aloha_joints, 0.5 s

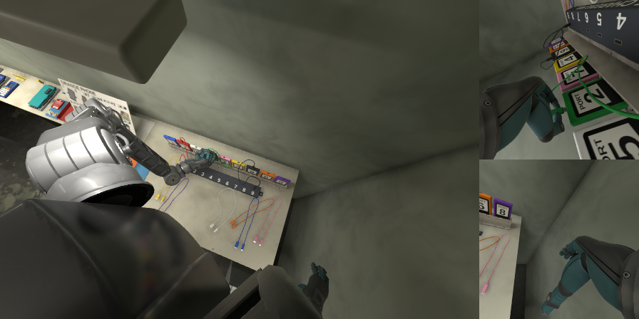R joints -54 12 4 142 5 -51 9, 251 -266 257, -1 0 -100, 100 0 -1, 96, tips 15 -12 123, 21 106 124, 4 106 125, -13 107 122. L joints -14 60 -71 92 82 78 -108, 261 389 172, 82 55 -17, -57 81 -11, 0, tips 15 -36 106, 19 -56 108, 6 -45 63, -10 -43 56. Torso joints 696. Base. Camera 191 42 972, 19 25 -95, 80 -59 0
[-0.249, 1.055, -1.236, 1.600, 1.439, 1.366, -1.893, 0.00, 0.015, -0.036, 0.106, 0.019, -0.056, 0.108, 0.006, -0.045, 0.063, -0.010, -0.043, 0.056, -0.947, 0.217, 0.068, 2.476, 0.084, -0.897, 0.163, 1.00, 0.015, -0.012, 0.123, 0.021, 0.106, 0.124, 0.004, 0.106, 0.125, -0.013, 0.107, 0.122, 0.696, 0.000, 0.000, 0.000]

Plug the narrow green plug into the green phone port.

[-0.253, 1.078, -1.231, 1.626, 1.442, 1.362, -1.898, 0.00, 0.022, -0.051, 0.097, 0.022, -0.041, 0.098, 0.007, -0.045, 0.063, -0.010, -0.043, 0.056, -0.948, 0.217, 0.069, 2.477, 0.084, -0.898, 0.163, 1.00, 0.015, -0.012, 0.123, 0.021, 0.106, 0.124, 0.004, 0.106, 0.125, -0.013, 0.107, 0.122, 0.696, 0.000, 0.000, 0.000]
